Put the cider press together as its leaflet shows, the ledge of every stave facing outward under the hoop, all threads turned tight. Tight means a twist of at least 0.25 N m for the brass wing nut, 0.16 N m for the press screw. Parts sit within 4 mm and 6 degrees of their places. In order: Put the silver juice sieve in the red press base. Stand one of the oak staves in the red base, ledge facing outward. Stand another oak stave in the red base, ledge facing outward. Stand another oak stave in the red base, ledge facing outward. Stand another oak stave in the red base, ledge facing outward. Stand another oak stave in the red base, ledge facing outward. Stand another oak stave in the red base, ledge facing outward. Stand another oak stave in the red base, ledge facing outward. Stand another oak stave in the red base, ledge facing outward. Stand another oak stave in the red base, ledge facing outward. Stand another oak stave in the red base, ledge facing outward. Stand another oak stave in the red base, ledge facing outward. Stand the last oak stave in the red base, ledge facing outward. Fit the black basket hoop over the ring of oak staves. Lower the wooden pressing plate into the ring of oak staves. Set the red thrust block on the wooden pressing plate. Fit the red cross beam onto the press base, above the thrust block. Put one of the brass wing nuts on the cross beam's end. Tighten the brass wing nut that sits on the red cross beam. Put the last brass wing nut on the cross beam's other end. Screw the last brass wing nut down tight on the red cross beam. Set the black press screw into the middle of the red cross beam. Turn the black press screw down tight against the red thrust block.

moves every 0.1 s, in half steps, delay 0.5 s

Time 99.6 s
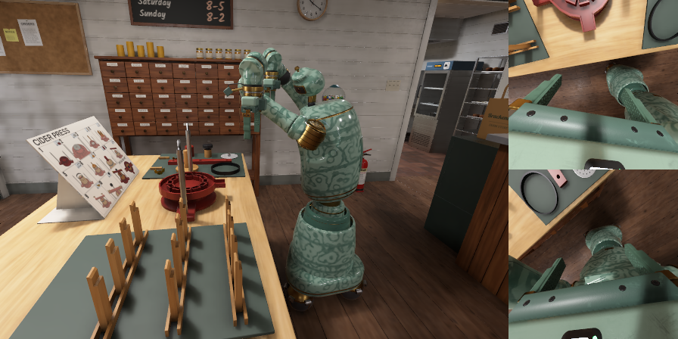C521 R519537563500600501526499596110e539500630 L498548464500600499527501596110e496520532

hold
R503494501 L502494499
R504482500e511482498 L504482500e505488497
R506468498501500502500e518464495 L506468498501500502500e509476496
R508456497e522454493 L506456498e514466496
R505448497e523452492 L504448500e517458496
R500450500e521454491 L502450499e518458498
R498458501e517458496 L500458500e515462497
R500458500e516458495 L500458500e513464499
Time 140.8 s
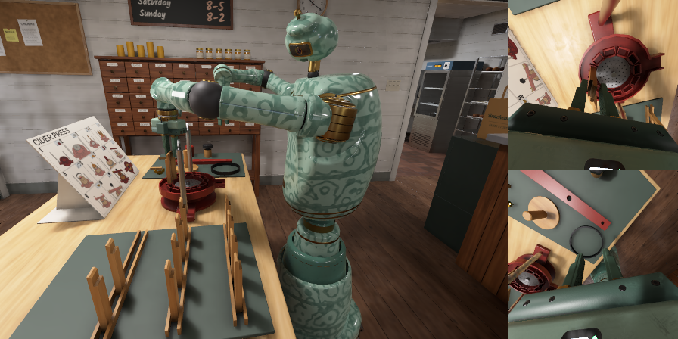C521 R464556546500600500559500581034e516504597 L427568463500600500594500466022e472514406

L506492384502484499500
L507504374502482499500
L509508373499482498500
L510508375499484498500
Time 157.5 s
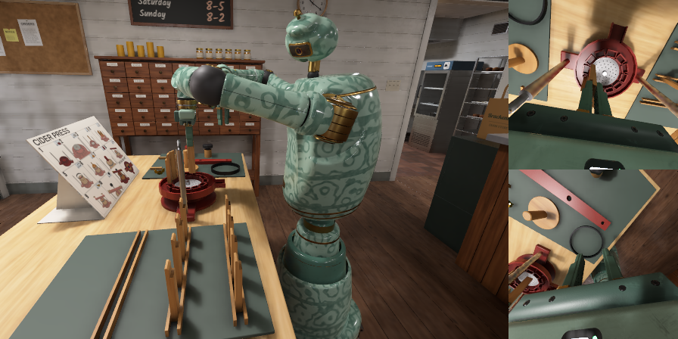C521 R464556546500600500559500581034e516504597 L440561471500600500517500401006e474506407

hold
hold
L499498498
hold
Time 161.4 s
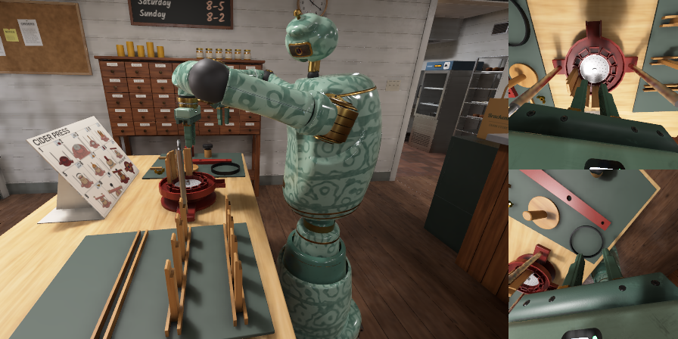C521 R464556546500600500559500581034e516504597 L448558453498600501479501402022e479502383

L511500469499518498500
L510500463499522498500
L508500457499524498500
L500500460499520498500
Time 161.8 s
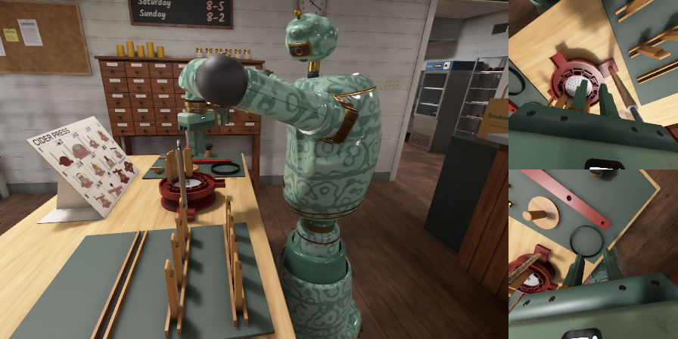C521 R464556546500600500559500581034e516504597 L459558433499600501441500419022e489502364

L489506450499528498504
L476514425498544501500
L466520403498554501500
L464526395499558498500
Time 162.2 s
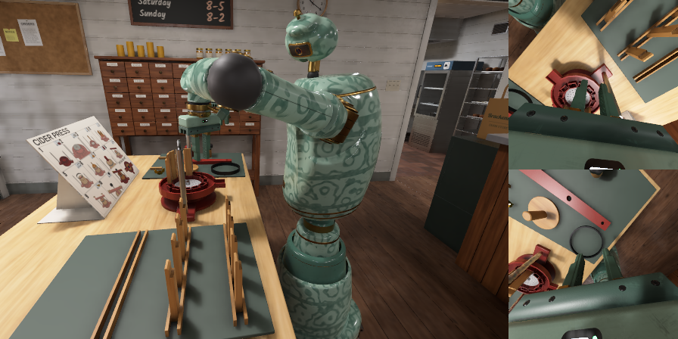C521 R464556546500600500559500581034e516504597 L462559425499600501428500430022e494502358

L469534415499548498500
L481546453498528501500
L493540481498512501500
L498518494
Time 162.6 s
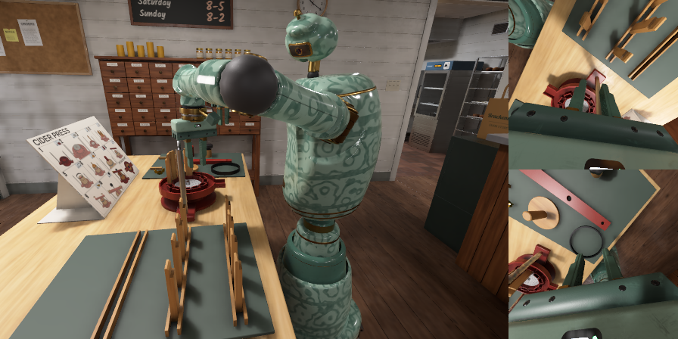C521 R464556546500600500559500581034e516504597 L458561411499600500412499453026e502504350

hold
hold
hold
hold
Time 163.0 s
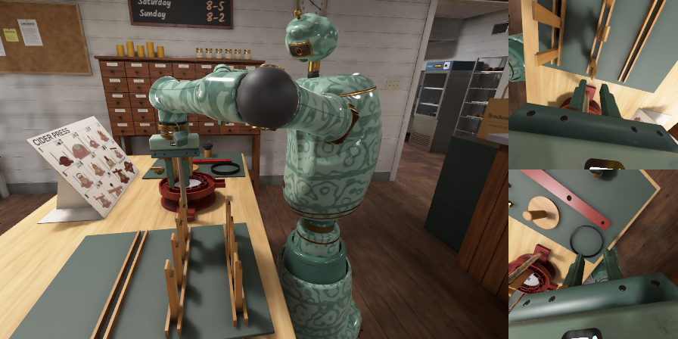C521 R464556546500600500559500581034e516504597 L452570395500600500402500480026e505509346

L503520501500502500500
L506540501
L504544500
L503538501
L503522501
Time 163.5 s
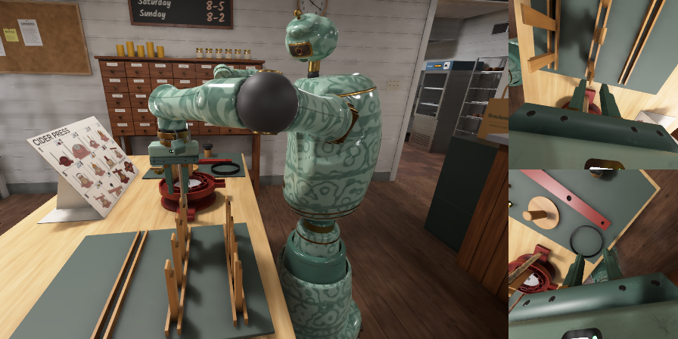C521 R464556546500600500559500581034e516504597 L452571395500600500402500481026e505509346

hold
hold
L500498500502500499474
hold
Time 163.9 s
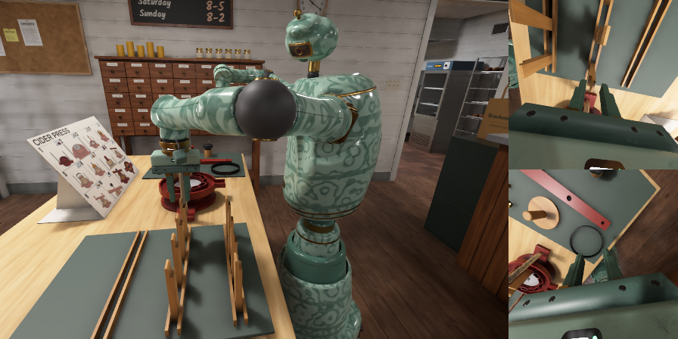C521 R464556546500600500559500581034e516504597 L452579395500600500402500482026e504513346

hold
hold
hold
hold
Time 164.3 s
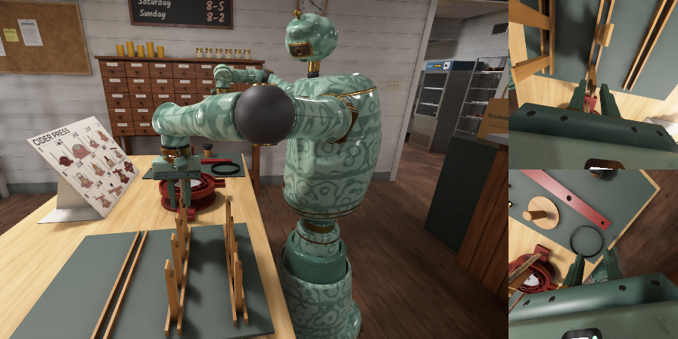C521 R464556546500600500559500581034e516504597 L452580395500600500402500482021e504513346

L502470499
L502438503498498501500
L507422522500488500500e503460508
L513422546500476500500
L521436574500464500500
L527456594500456500500
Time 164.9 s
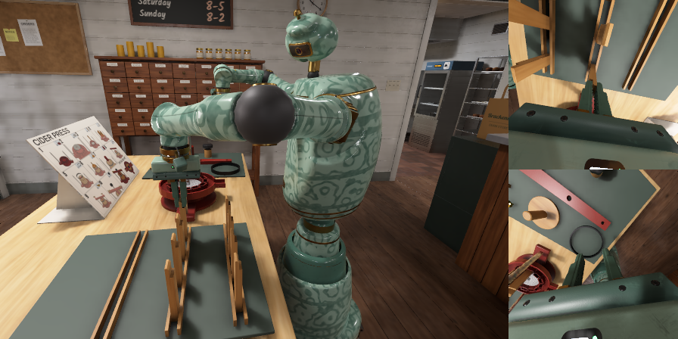C521 R464556546500600500559500581034e516504597 L453580395501600500402501482006e505512345

L527476597500456500500
L520492587502462499500
L511500562502474499500
L503500541502484499500
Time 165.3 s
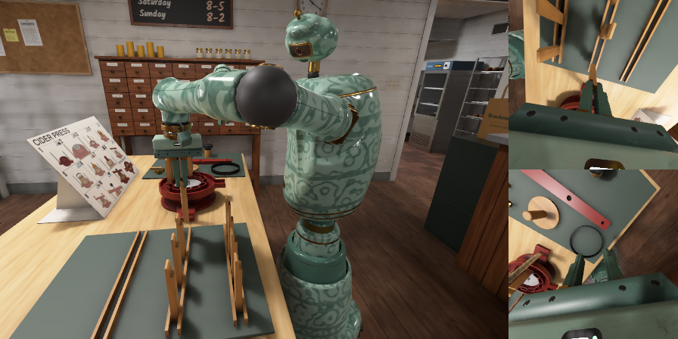C521 R464556546500600500559500581034e516504597 L454563402499600500405500469006e503504349

L493500552503478501500
L483500577501466502500
L476500599500458500500
L471500611500454500500
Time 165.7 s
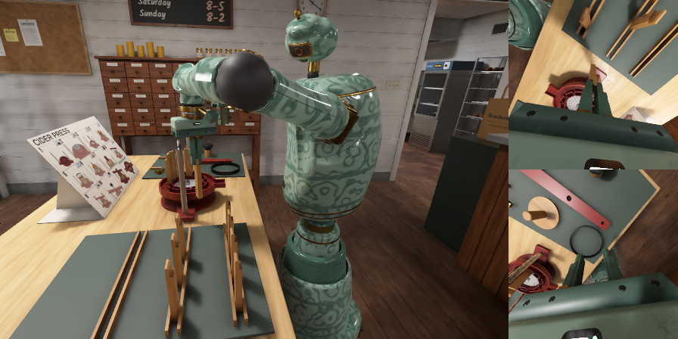C521 R464556546500600500559500581034e516504597 L460559422500600500419500442006e494502359

L470500612501454502500
L468502606501458502500
L471504588501470502500
L475508568501484502500
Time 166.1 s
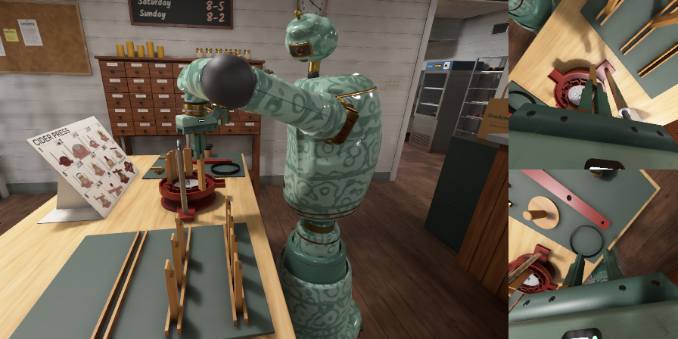C521 R464556546500600500559500581034e516504597 L457559436500600500433500426006e484502372

L478510555
L480510543501498502500
L487506525
hold
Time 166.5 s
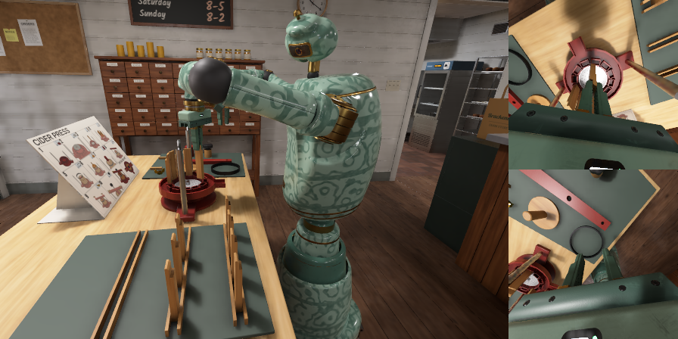C521 R464556546500600500559500581034e516504597 L450560462501600500462500407006e476503394

hold
hold
hold
L500504500
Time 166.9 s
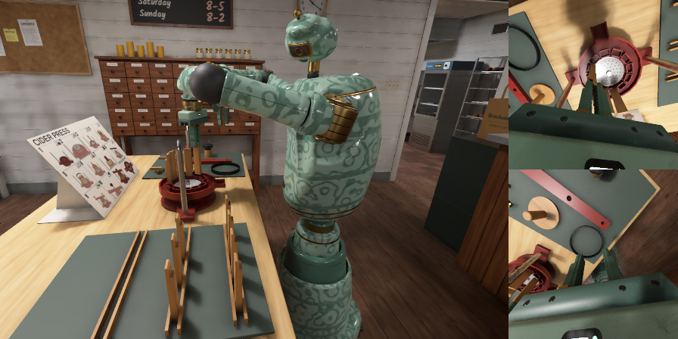C521 R464556546500600500559500581034e516504597 L446562471501600500465500406006e474505404

L500508500
L502510499500498500500
L502510499
L502510499
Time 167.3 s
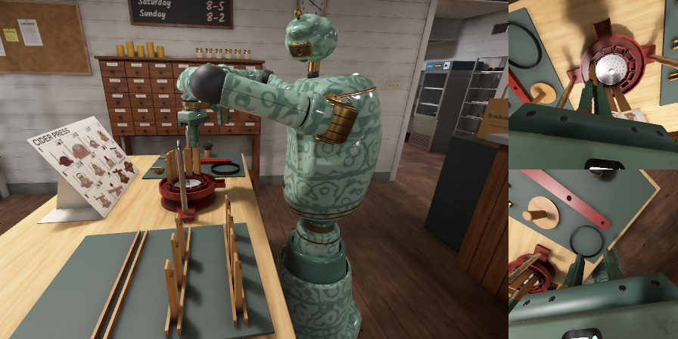C521 R464556546500600500559500581034e516504597 L446562471500600500465500406006e474505404

L502512499
L502512499
L502510499
L501510502
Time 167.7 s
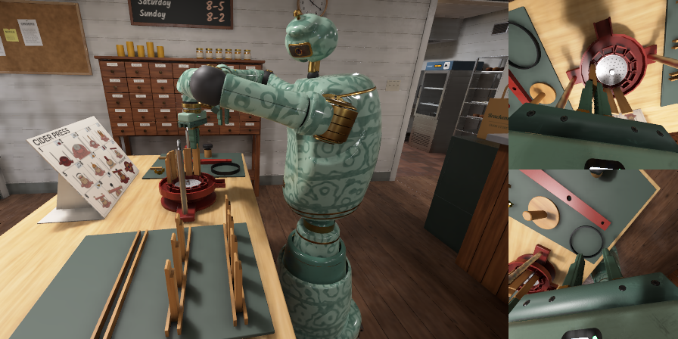C521 R464556546500600500559500581034e516504597 L446564471500600500466500406006e474506404

L501508502
L502504499
L502502499
hold
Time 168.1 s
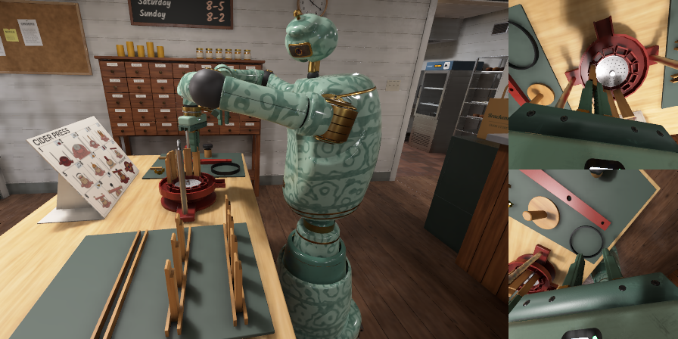C521 R464556546500600500559500581034e516504597 L446566471500600500466500406006e473508404

hold
L502500499500500500516
hold
hold
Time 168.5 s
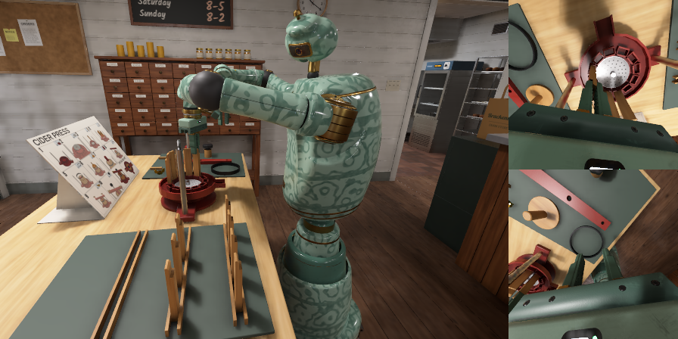C521 R464556546500600500559500581034e516504597 L446568471500600500466500406006e473509404

hold
L500480500
L502448499500502500500
L512440474500510500500
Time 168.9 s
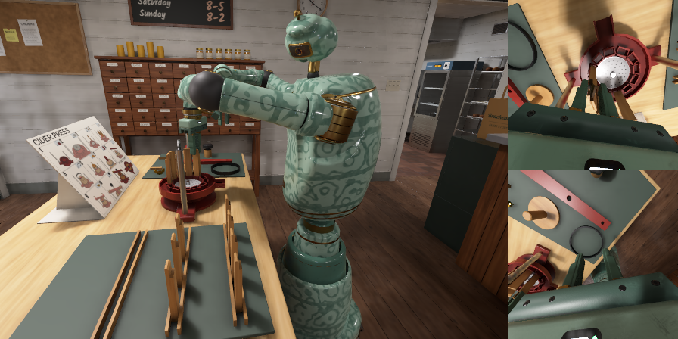C521 R464556546500600500559500581034e516504597 L446568471500600500466500406022e473509404

L527458431500522500500
L537482398500530500500
L543496382500536500500
L546504380499538498500
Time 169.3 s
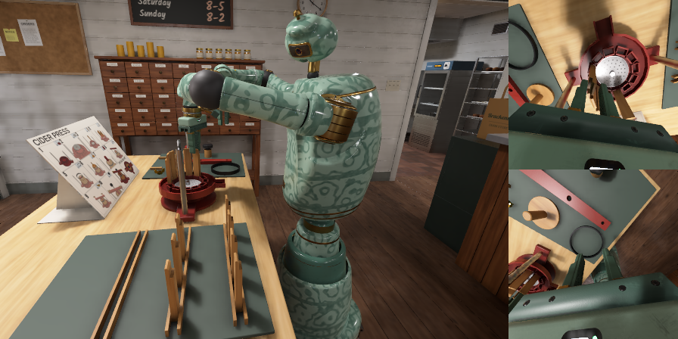C521 R464556546500600500559500581034e516504597 L446563471500600500465500406022e474506404

L546504380499538498500
L540504389499536498500
L532504401499532498500
L518504424499524498500
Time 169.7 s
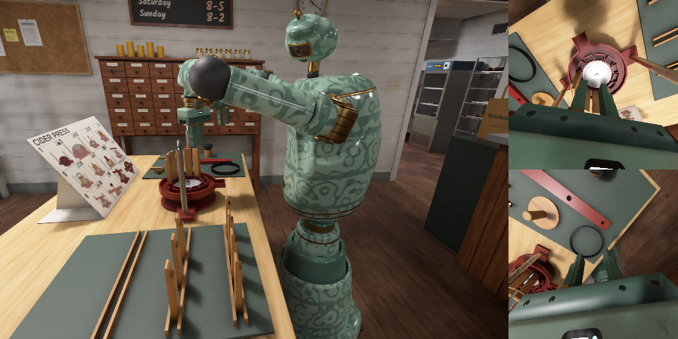C521 R464556546500600500559500581034e516504597 L453558451499600501447500415022e479501383

L506502446497516499500
L498504442497518499504
L493510412499526498500
L489514386499534498500
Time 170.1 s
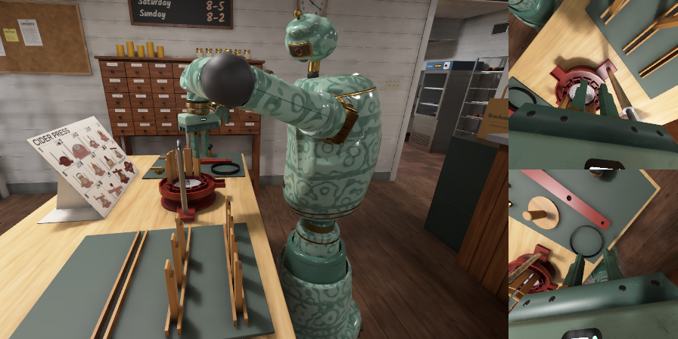C521 R464556546500600500559500581034e516504597 L461558427499600501426500433022e492502361

L489516376500536500500
L487516375498538501500
L487516375497538499500
L489528398497530499500
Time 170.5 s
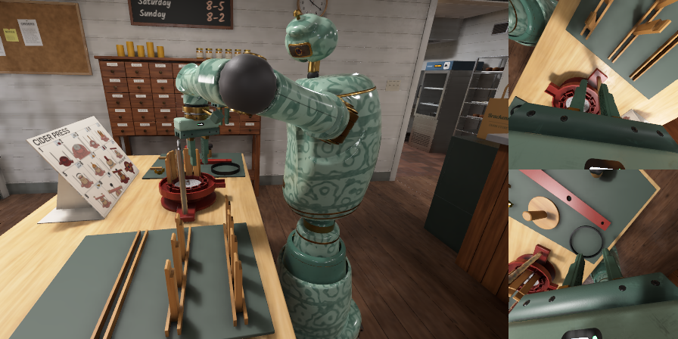C521 R464556546500600499559500581034e516504597 L460560412500600501416500446026e501504351

L494546435498520501500
L498542468498510501500
L500520488
hold
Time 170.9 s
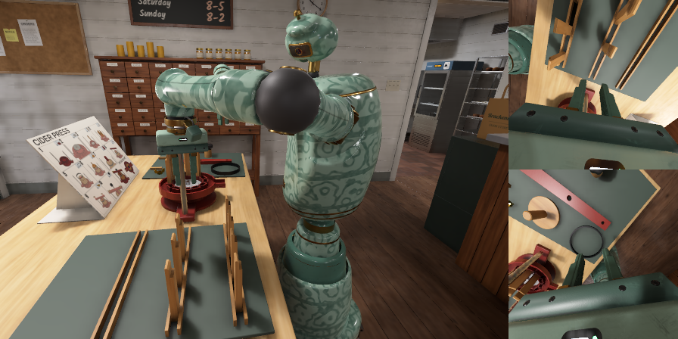C521 R464556546500600500559500581034e516504597 L457563385500600501404500472026e515509340

hold
L500518500e498500501
L500538500e494506502
L500542500e494510502
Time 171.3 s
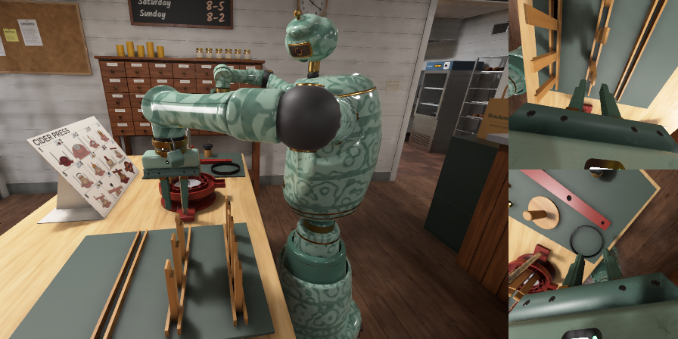C521 R464556546500600500559500581034e516504597 L456571375500600501402500481026e519513337

L500536500500500500500
L502522499
hold
hold
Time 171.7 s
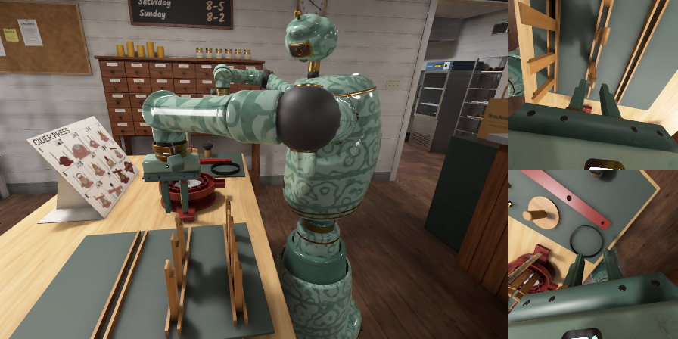C521 R464556546500600500559500581034e516504597 L456575375500600500402500481026e518513338

L500498500500500500474
hold
hold
hold
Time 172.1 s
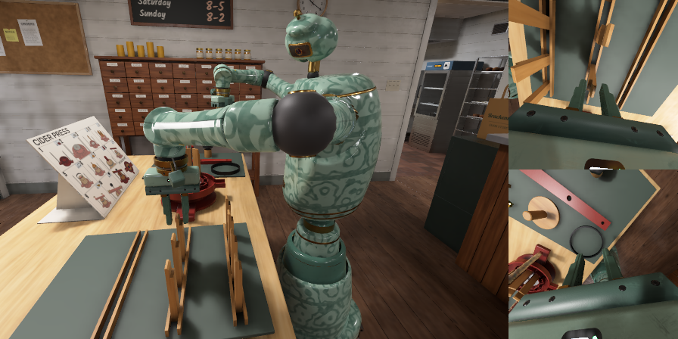C521 R464556546500600500559500581034e516504597 L456581375500600500402500481026e518515338

hold
hold
L501466502
L502432506
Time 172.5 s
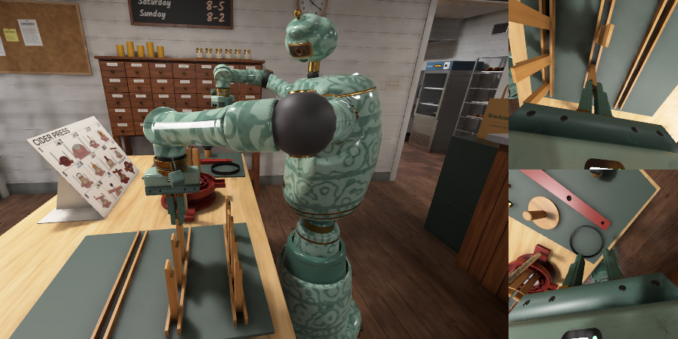C521 R464556546500600500559500581034e516504597 L456581375500600500402500481006e518515338

L503416531500494500500
L504418562500488500500
L507438593499482498500
L509462613499480498500
L508482623502478499500e438472547
L508496628503478501500
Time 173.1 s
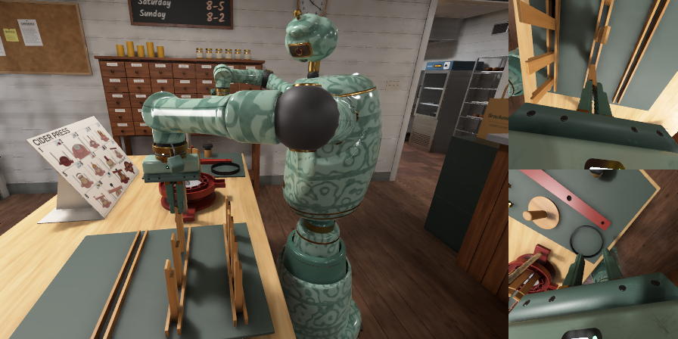C521 R464556546500600500559500581034e516504597 L456569378499600500402499479006e518511338

L509500629501478502500
L508500631503478501500
L502500629503478501500
L499500629503478501500
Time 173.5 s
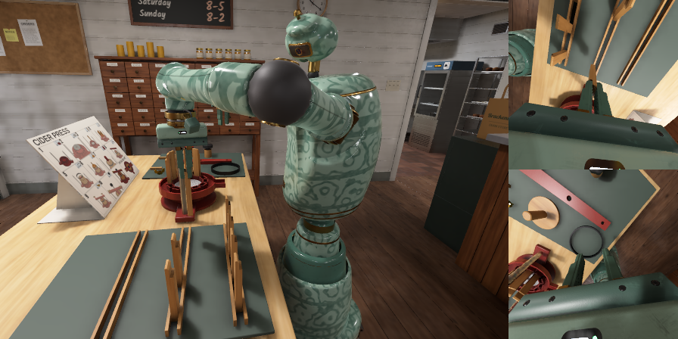C521 R464556546500600500559500581034e516504597 L458559401500600499406500465006e506504347

L498500630503480501500
L493502626503480501500
L485506607501484502500
L476510584501490502500
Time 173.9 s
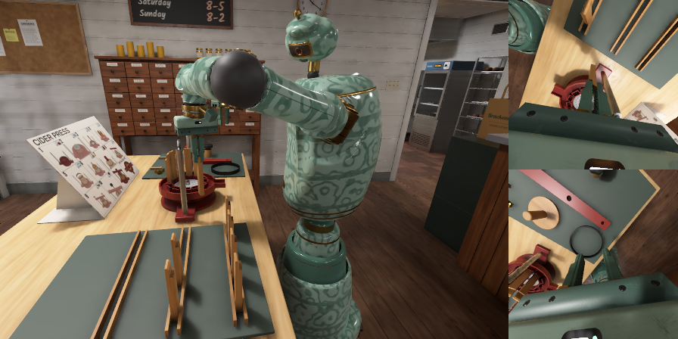C521 R464556546500600500559500581034e516504597 L459559430500600499414500449006e490501364

L469510563
L470510546
L480508525
hold
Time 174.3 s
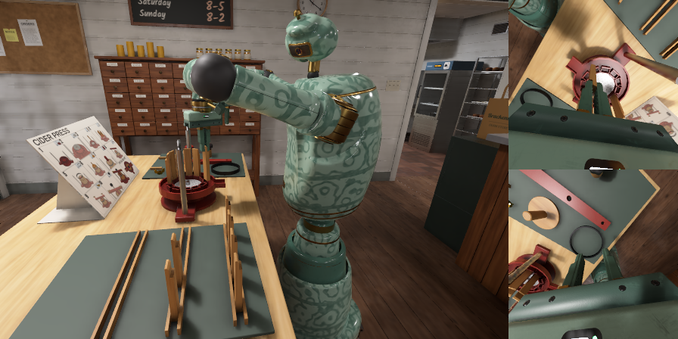C521 R464556546500600500559500581034e516504597 L458560456501600499422500438006e478501387

hold
hold
hold
L500502500502500499500
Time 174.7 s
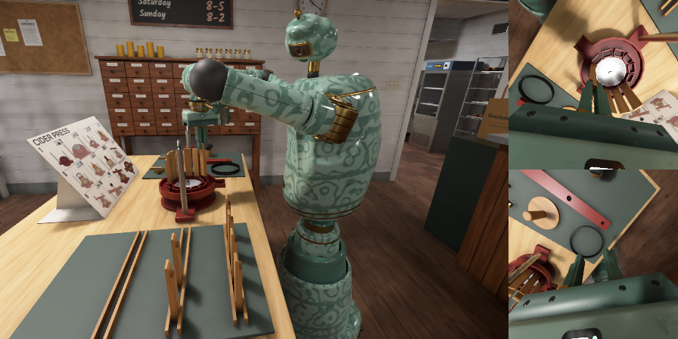C521 R464556546500600500559500581034e516504597 L453562467500600500423500436006e475503398

L501506497
L502508496
L503510498500498500500
L502510499
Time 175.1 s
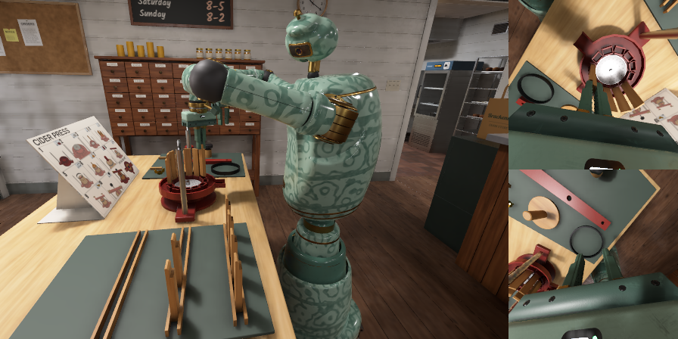C521 R464556546500600500559500581034e516504597 L452562467500600500423500436006e475503398

L500508500
L500514500
L500518500
L500500500
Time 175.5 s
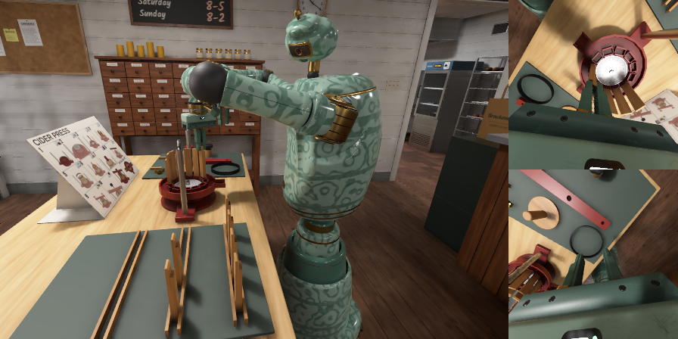C521 R464556546500600500559500581034e516504597 L453564466500600501423501436006e475504397

hold
hold
hold
hold
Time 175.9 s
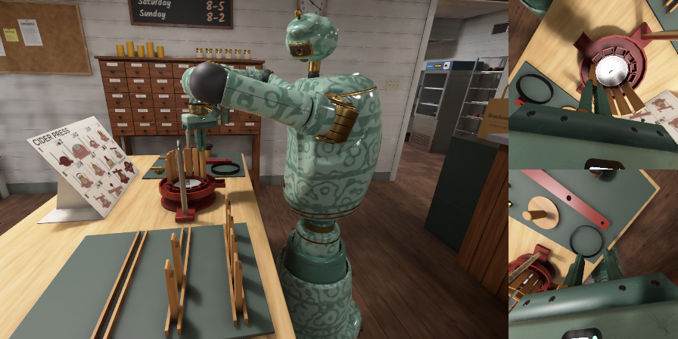C521 R464556546500600500559500581034e516504597 L453564466500600501424501435006e475504397

hold
L501492497
L502486496
L502488496
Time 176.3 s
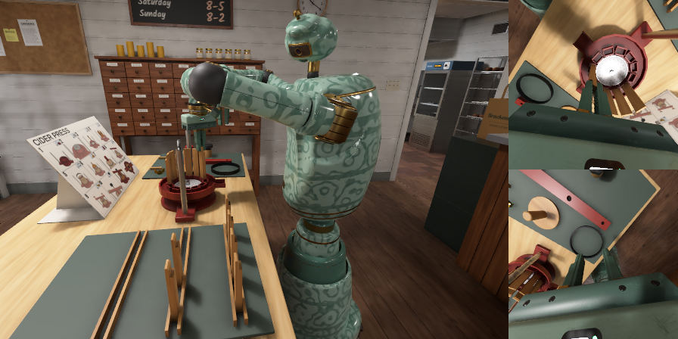C521 R464556546500600500559500581034e516504597 L452564467500600501424501436006e475504397

hold
L500498500
hold
hold
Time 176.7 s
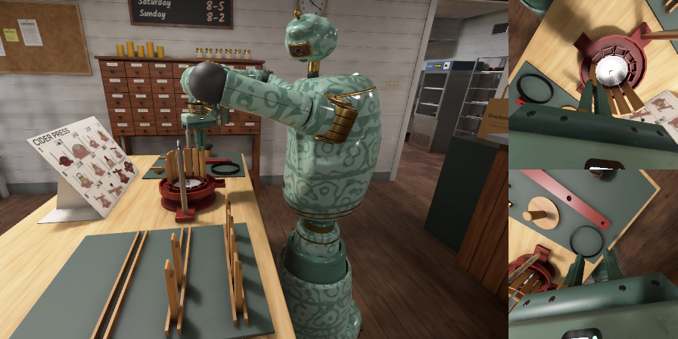C521 R464556546500600500559500581034e516504597 L452562466500600501424501435006e475503397

hold
L501502502
L501506502
L501508502
L501510502
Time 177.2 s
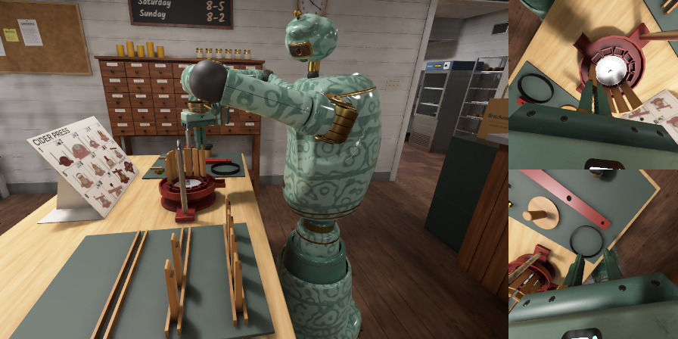C521 R464556546500600500559500581034e516504597 L452562466500600501424501436006e475503397

L501510502
L503510501
L502516499502502499500
L500500500500500500500
hold
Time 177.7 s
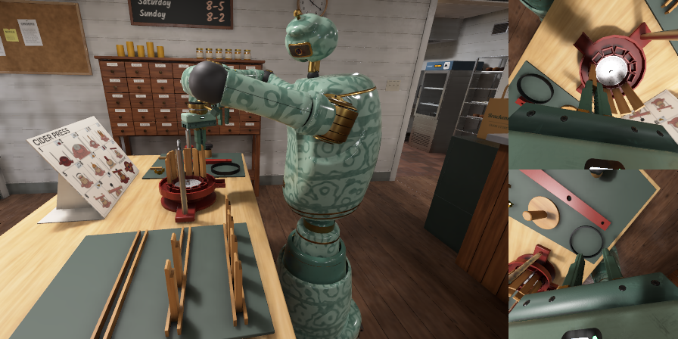C521 R464556546500600500559500581034e516504597 L452563466500600501424501436006e475504397

hold
hold
hold
hold
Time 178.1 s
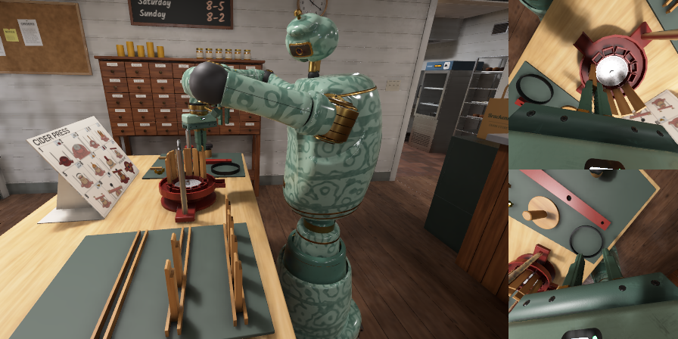C521 R464556546500600500559500581034e516504597 L453564467500600501423500436006e475504397

L502498499501500497500
L502492499
L502486499
L502488499
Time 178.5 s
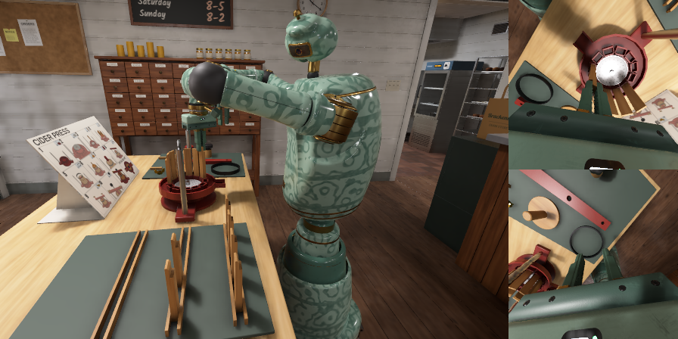C521 R464556546500600500559500581034e516504597 L452564467500600501424500436006e475504397

hold
L500498500
hold
hold
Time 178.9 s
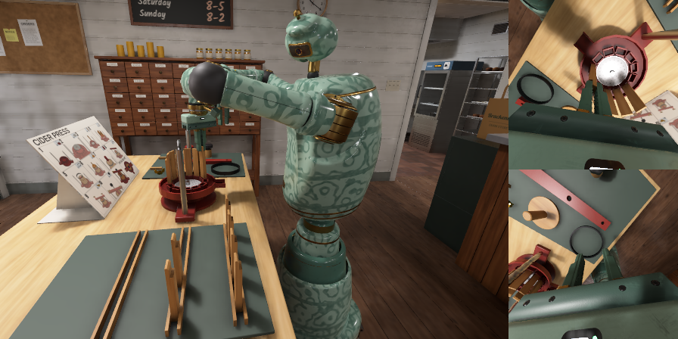C521 R464556546500600500559500581034e516504597 L452563466501600501424501436006e475503397

L502504499500502500500
L499508498
L499510498
L499510498
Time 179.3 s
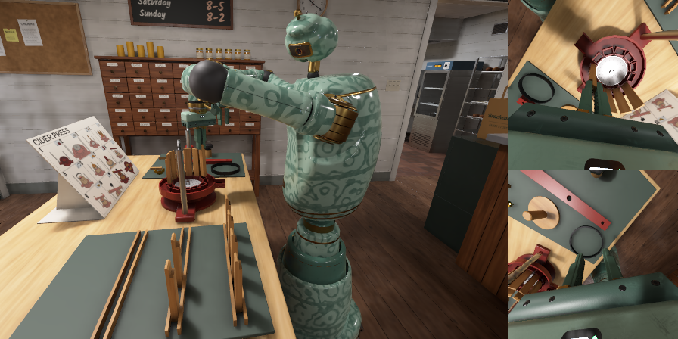C521 R464556546500600500559500581034e516504597 L452562466501600501424501436006e475503397

L500510500
L500512500
L500518500
L500500500
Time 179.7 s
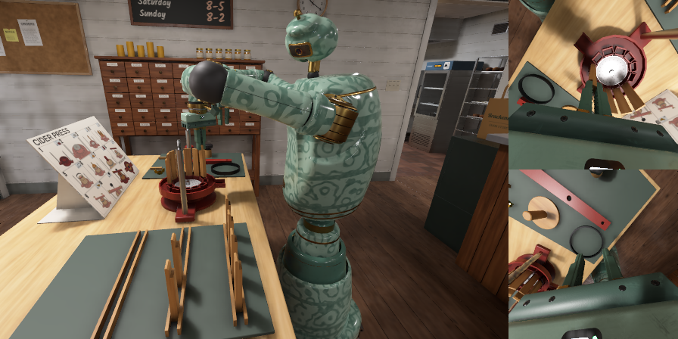C521 R464556546500600500559500581034e516504597 L452563466501600501423501436006e475504397

hold
hold
hold
L502500499
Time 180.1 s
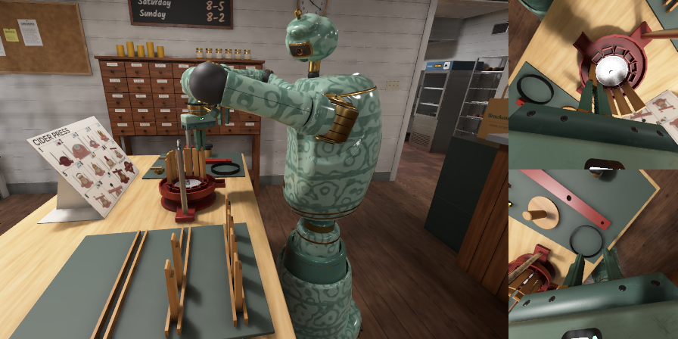C521 R464556546500600500559500581034e516504597 L452564466501600501423501436006e475504397

hold
hold
L502494499
L502488499
